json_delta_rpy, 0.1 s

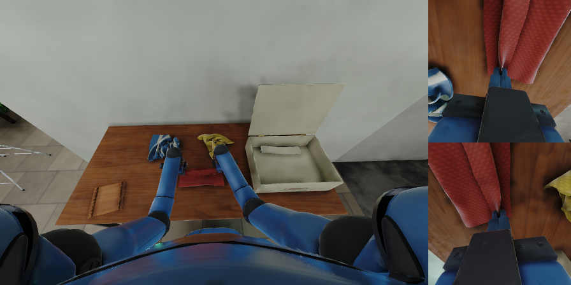R 507 -57 29, 0 0 -100, 100 0 0, 5. L 500 184 29, 0 0 -100, -100 0 0, 4. Base. Camera 104 -3 873, 60 -2 -80, -4 -100 0

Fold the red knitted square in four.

{"right": {"grip": 0.04}, "left": {"position": {"x": 0.2, "y": 0.2, "z": -0.5}, "grip": 0.00}}
